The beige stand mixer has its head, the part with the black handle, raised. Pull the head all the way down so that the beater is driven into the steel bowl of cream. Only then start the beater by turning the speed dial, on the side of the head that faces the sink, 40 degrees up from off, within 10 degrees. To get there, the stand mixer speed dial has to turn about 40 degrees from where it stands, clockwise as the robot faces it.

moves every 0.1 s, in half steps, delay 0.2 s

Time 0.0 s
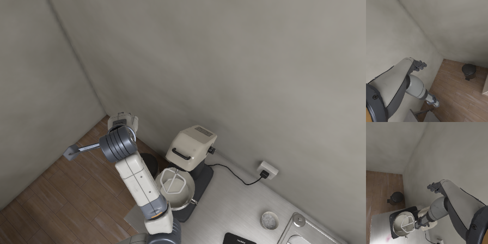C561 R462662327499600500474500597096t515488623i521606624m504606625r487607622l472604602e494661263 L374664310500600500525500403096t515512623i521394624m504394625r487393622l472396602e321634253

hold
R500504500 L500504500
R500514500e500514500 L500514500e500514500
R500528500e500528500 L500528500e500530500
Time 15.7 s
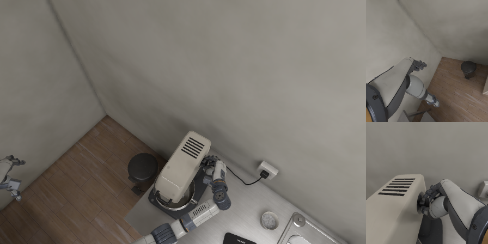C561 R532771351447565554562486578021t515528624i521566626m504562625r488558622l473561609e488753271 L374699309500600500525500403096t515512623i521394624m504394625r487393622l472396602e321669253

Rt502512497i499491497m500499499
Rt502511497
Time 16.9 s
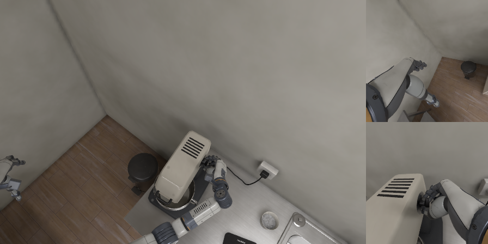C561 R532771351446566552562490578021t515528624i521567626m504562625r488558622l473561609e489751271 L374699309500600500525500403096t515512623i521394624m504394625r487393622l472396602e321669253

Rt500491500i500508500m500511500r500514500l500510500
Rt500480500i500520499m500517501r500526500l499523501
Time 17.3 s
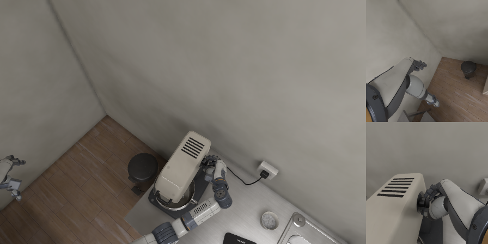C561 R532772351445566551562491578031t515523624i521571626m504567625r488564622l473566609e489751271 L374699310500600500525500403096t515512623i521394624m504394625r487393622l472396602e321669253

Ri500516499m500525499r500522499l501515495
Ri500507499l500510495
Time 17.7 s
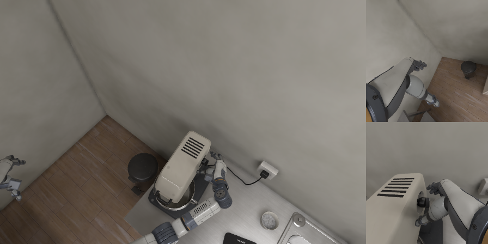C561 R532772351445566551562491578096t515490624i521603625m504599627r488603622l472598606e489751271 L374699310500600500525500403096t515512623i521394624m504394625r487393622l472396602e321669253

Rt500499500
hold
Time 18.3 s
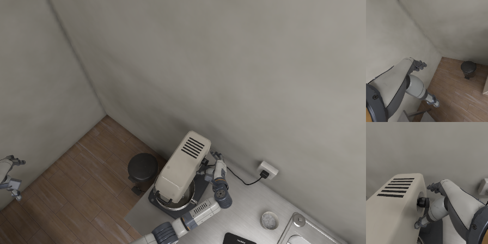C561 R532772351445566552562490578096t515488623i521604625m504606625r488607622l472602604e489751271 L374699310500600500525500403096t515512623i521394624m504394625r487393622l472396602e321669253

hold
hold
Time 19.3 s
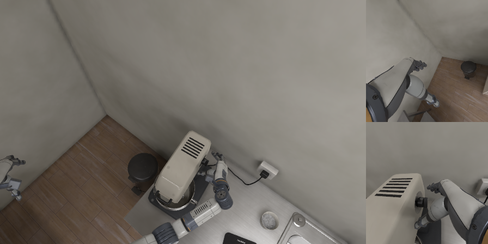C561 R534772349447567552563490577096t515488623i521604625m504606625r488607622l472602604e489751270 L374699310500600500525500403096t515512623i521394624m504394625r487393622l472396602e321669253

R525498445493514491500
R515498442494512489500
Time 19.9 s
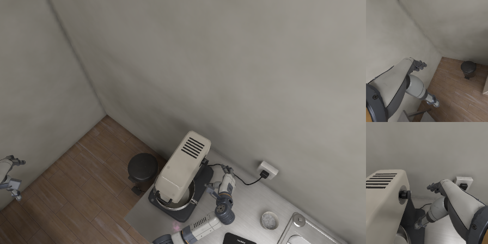C561 R543771334462575554572487568096t515488623i521604625m504606625r488607622l472602604e488760261 L374699309500600500525500403096t515512623i521394624m504394625r487393622l472396602e321669253

hold
hold
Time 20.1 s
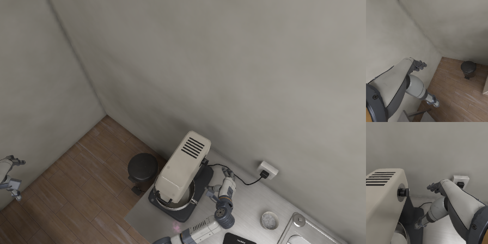C561 R543772331463575554573487567096t515488623i521604625m504606625r488607622l472602604e488761259 L374699309500600500525500403096t515512623i521394624m504394625r487393622l472396602e321669253

hold
hold
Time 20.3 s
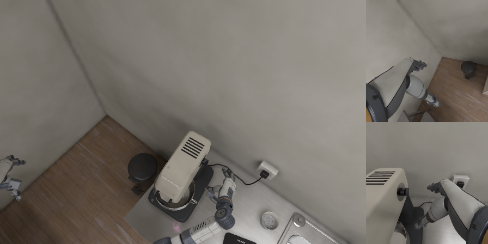C561 R543772331462575554573488568096t515488623i521604625m504606625r488607622l472602604e488761259 L374699310500600500525500403096t515512623i521394624m504394625r487393622l472396602e321669253

hold
hold
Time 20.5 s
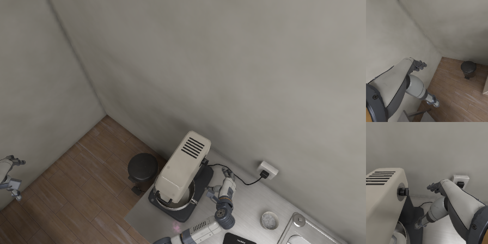C561 R543772331462575554573488568096t515488623i521604625m504606625r488607622l472602604e488761259 L374699310500600500525500403096t515512623i521394624m504394625r487393622l472396602e321669253

hold
hold
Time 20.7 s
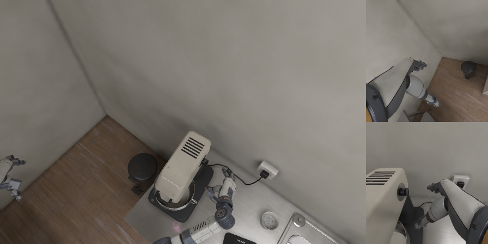C561 R543772331462575554573488568096t515488623i521604625m504606625r488607622l472602604e488761259 L374699310500600500525500403096t515512623i521394624m504394625r487393622l472396602e321669253

hold
hold
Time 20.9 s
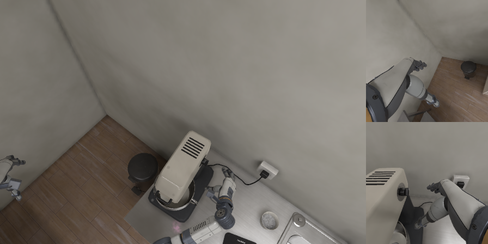C561 R543772331462575554573488568096t515488623i521604625m504606625r488607622l472602604e488761259 L374699310500600500525500403096t515512623i521394624m504394625r487393622l472396602e321669253

hold
hold
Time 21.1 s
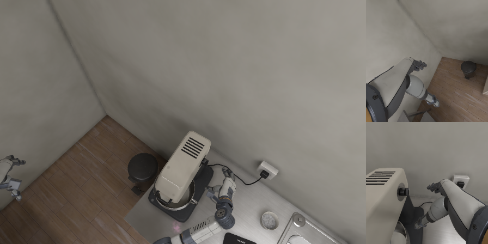C561 R543772331462575554573488568096t515488623i521604625m504606625r488607622l472602604e488761259 L374699310500600500525500403096t515512623i521394624m504394625r487393622l472396602e321669253

hold
hold
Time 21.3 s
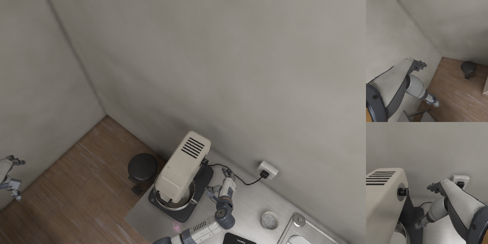C561 R543772331462575554573488568096t515488623i521604625m504606625r488607622l472602604e488761259 L374699310500600500525500403096t515512623i521394624m504394625r487393622l472396602e321669253

hold
hold
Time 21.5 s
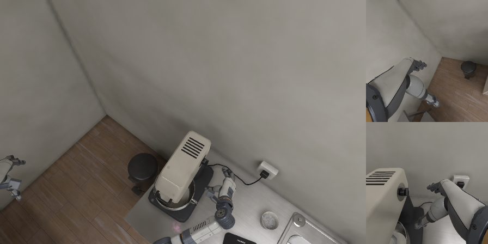C561 R543772331462575554573488568096t515488623i521604625m504606625r488607622l472602604e488761259 L374699310500600500525500403096t515512623i521394624m504394625r487393622l472396602e321669253

hold
hold
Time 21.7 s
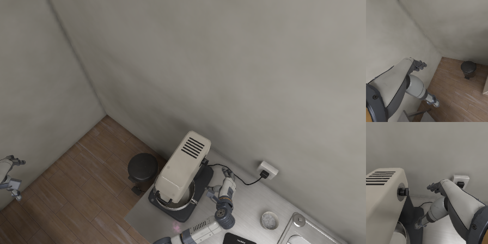C561 R543772331462575554573488568096t515488623i521604625m504606625r488607622l472602604e488761259 L374699310500600500525500403096t515512623i521394624m504394625r487393622l472396602e321669253

hold
hold
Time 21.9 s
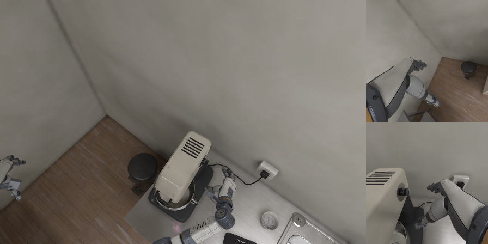C561 R543772331462575554573488568096t515488623i521604625m504606625r488607622l472602604e488761259 L374699310500600500525500403096t515512623i521394624m504394625r487393622l472396602e321669253

hold
hold
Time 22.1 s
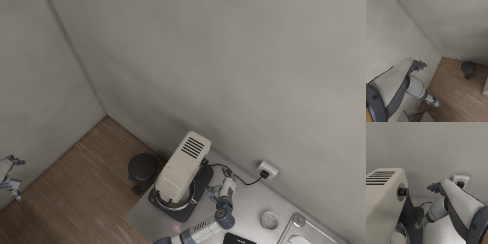C561 R543772331462575554573488568096t515488623i521604625m504606625r488607622l472602604e488761259 L374699310500600500525500403096t515512623i521394624m504394625r487393622l472396602e321669253

hold
hold
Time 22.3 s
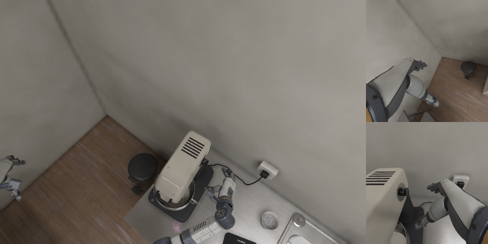C561 R543772331462575554573488568096t515488623i521604625m504606625r488607622l472602604e488761259 L374699310500600500525500403096t515512623i521394624m504394625r487393622l472396602e321669253

hold
hold
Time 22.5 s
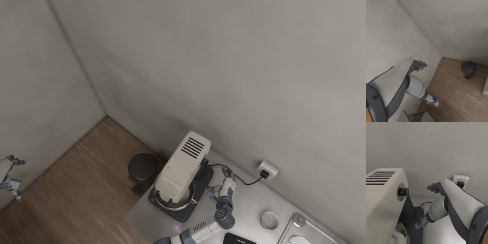C561 R543772331462575554573488568096t515488623i521604625m504606625r488607622l472602604e488761259 L374699310500600500525500403096t515512623i521394624m504394625r487393622l472396602e321669253

hold
hold
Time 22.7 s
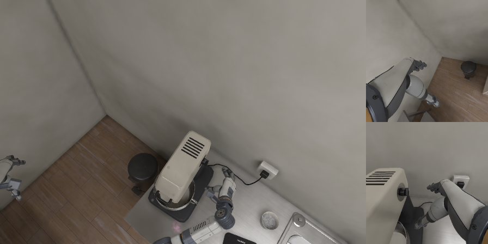C561 R543772331462575554573488568096t515488623i521604625m504606625r488607622l472602604e488761259 L374699310500600500525500403096t515512623i521394624m504394625r487393622l472396602e321669253

hold
hold
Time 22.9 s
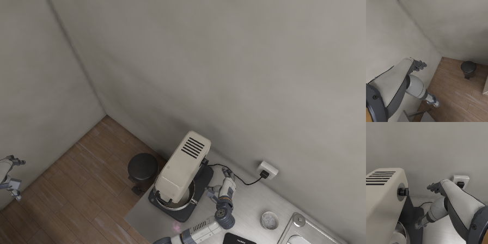C561 R543772331462575554573488568096t515488623i521604625m504606625r488607622l472602604e488761259 L374699310500600500525500403096t515512623i521394624m504394625r487393622l472396602e321669253

hold
hold
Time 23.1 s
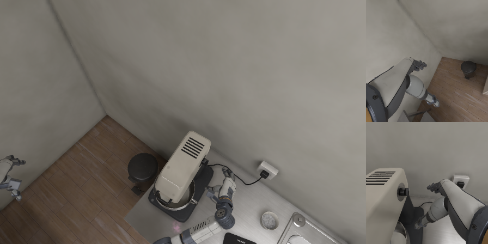C561 R543772331462575554573488568096t515488623i521604625m504606625r488607622l472602604e488761259 L374699310500600500525500403096t515512623i521394624m504394625r487393622l472396602e321669253

hold
hold
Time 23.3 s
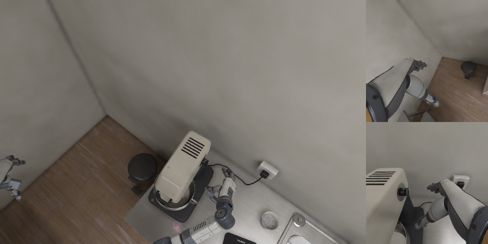C561 R543772331462575554573488568096t515488623i521604625m504606625r488607622l472602604e488761259 L374699310500600500525500403096t515512623i521394624m504394625r487393622l472396602e321669253

hold
hold
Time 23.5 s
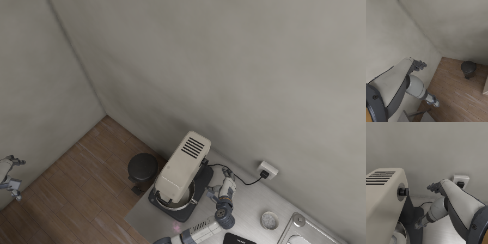C561 R543772331462575554573488568096t515488623i521604625m504606625r488607622l472602604e488761259 L374699310500600500525500403096t515512623i521394624m504394625r487393622l472396602e321669253

hold
hold
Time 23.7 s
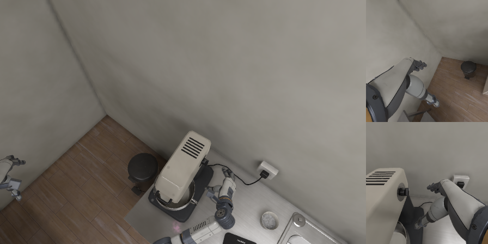C561 R543772331462575554573488568096t515488623i521604625m504606625r488607622l472602604e488761259 L374699310500600500525500403096t515512623i521394624m504394625r487393622l472396602e321669253

hold
hold
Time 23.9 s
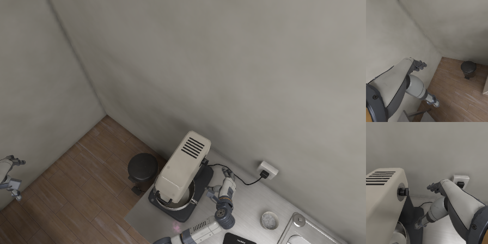C561 R543772331462575554573488568096t515488623i521604625m504606625r488607622l472602604e488761259 L374699310500600500525500403096t515512623i521394624m504394625r487393622l472396602e321669253

hold
hold
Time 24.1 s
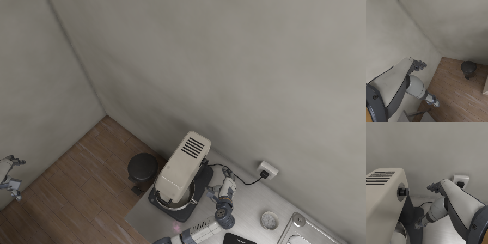C561 R543772331462575554573488568096t515488623i521604625m504606625r488607622l472602604e488761259 L374699310500600500525500403096t515512623i521394624m504394625r487393622l472396602e321669253

hold
hold
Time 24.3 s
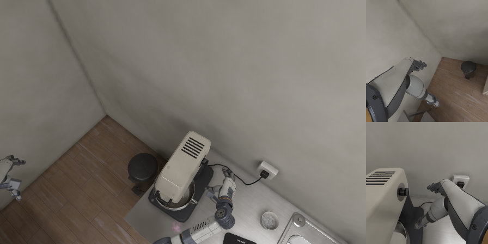C561 R543772331462575554573488568096t515488623i521604625m504606625r488607622l472602604e488761259 L374699310500600500525500403096t515512623i521394624m504394625r487393622l472396602e321669253

hold
hold
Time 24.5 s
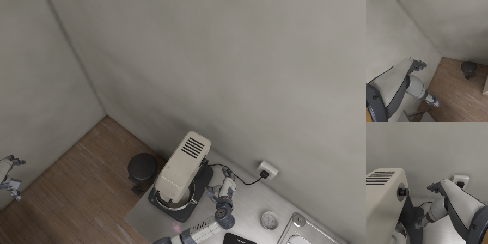C561 R543772331462575554573488568096t515488623i521604625m504606625r488607622l472602604e488761259 L374699310500600500525500403096t515512623i521394624m504394625r487393622l472396602e321669253

hold
hold
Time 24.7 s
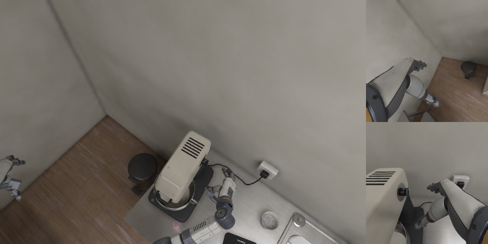C561 R543772331462575554573488568096t515488623i521604625m504606625r488607622l472602604e488761259 L374699310500600500525500403096t515512623i521394624m504394625r487393622l472396602e321669253

hold
hold
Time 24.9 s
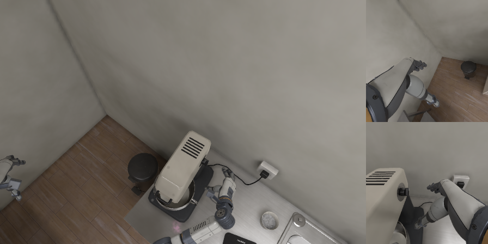C561 R543772331462575554573488568096t515488623i521604625m504606625r488607622l472602604e488761259 L374699310500600500525500403096t515512623i521394624m504394625r487393622l472396602e321669253

hold
hold
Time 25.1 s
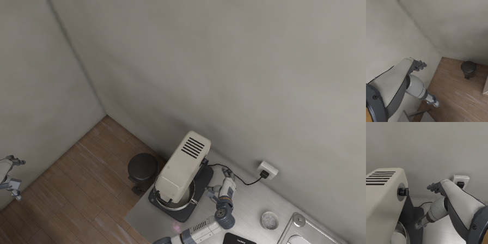C561 R543772331462575554573488568096t515488623i521604625m504606625r488607622l472602604e488761259 L374699310500600500525500403096t515512623i521394624m504394625r487393622l472396602e321669253

hold
hold
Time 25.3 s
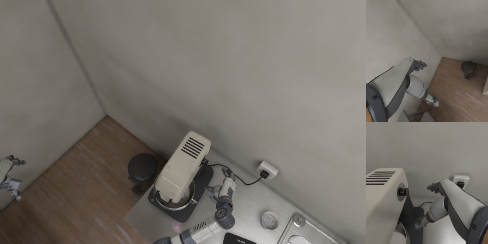C561 R543772331462575554573488568096t515488623i521604625m504606625r488607622l472602604e488761259 L374699310500600500525500403096t515512623i521394624m504394625r487393622l472396602e321669253

hold
hold
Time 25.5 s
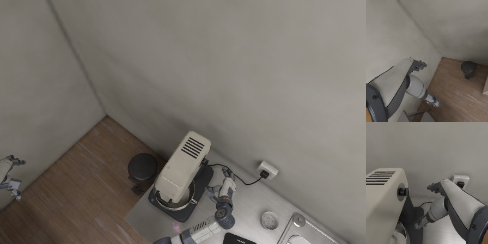C561 R543772331462575554573488568096t515488623i521604625m504606625r488607622l472602604e488761259 L374699310500600500525500403096t515512623i521394624m504394625r487393622l472396602e321669253

hold
hold
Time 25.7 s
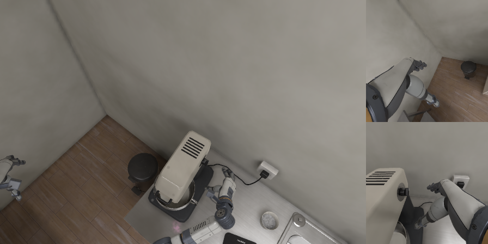C561 R543772331462575554573488568096t515488623i521604625m504606625r488607622l472602604e488761259 L374699310500600500525500403096t515512623i521394624m504394625r487393622l472396602e321669253

hold
hold
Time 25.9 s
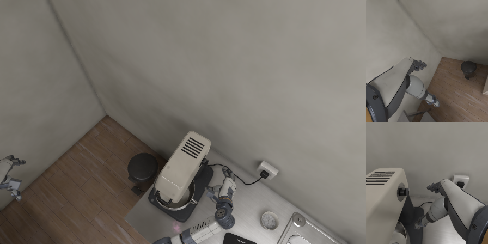C561 R543772331462575554573488568096t515488623i521604625m504606625r488607622l472602604e488761259 L374699310500600500525500403096t515512623i521394624m504394625r487393622l472396602e321669253

hold
hold
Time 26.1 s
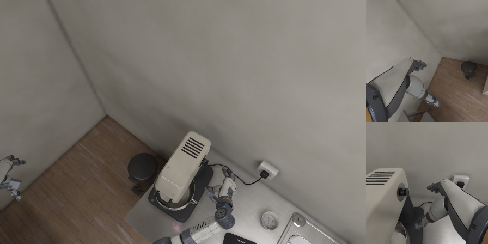C561 R543772331462575554573488568096t515488623i521604625m504606625r488607622l472602604e488761259 L374699310500600500525500403096t515512623i521394624m504394625r487393622l472396602e321669253

hold
hold
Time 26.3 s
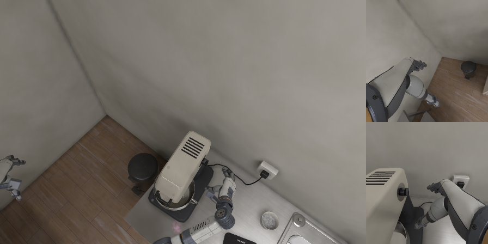C561 R543772331462575554573488568096t515488623i521604625m504606625r488607622l472602604e488761259 L374699310500600500525500403096t515512623i521394624m504394625r487393622l472396602e321669253

hold
hold
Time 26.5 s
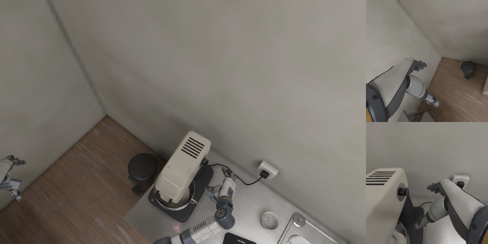C561 R543772331462575554573488568096t515488623i521604625m504606625r488607622l472602604e488761259 L374699310500600500525500403096t515512623i521394624m504394625r487393622l472396602e321669253

hold
hold
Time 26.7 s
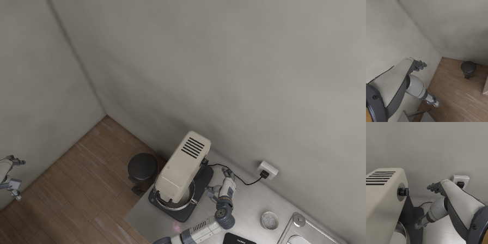C561 R543772331462575554573488568096t515488623i521604625m504606625r488607622l472602604e488761259 L374699310500600500525500403096t515512623i521394624m504394625r487393622l472396602e321669253

hold
hold
